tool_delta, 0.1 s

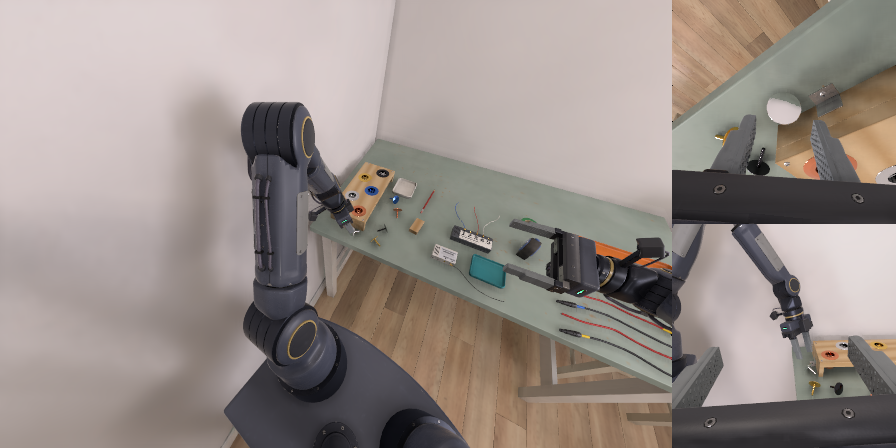R 373 394 256, -87 7 49, 48 -8 87, 110. L 44 651 517, 33 94 12, -33 -1 95, 48. Camera 721, 0 78 62, 100 0 0

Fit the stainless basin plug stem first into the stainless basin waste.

R500500500500500500500 L500500503501501501500
